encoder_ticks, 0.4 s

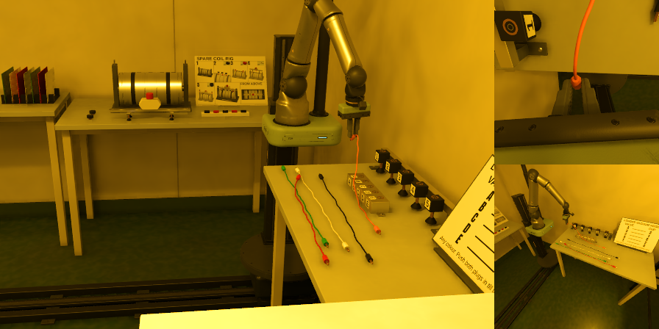R joints -22 14 1 127 8 43 11, 374 165 958, -9 7 -99, 10 -99 -8, 13. Torso joints 524. Base. Camera 2217 -485 1545, -93 12 -35, 12 99 2
1797,2204,2059,3492,2138,2533,2174,13,524,0,0,2048

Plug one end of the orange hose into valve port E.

1809,2253,2032,3409,2097,2477,2176,0,524,0,0,2048
